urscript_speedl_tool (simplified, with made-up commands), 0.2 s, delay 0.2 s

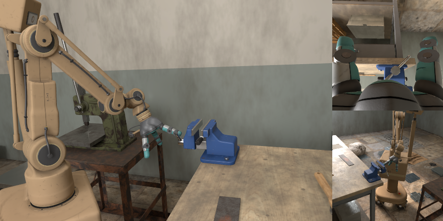R -54 420 1092, 44 88 -17, 71 -23 66, 133, tips 0 -80 120, 70 40 120, -83 48 110. Camera 1361, -2 25 97, 100 7 0

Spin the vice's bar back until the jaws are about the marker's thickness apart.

speedl(in_tool([0.126, 0.029, 0.177, 0.00, 0.00, 0.00]), a=5)
rq_move(0)
set_thumb([0.000, 0.000, 0.000])
set_index([0.000, 0.000, 0.000])
set_middle([0.000, 0.000, 0.000])
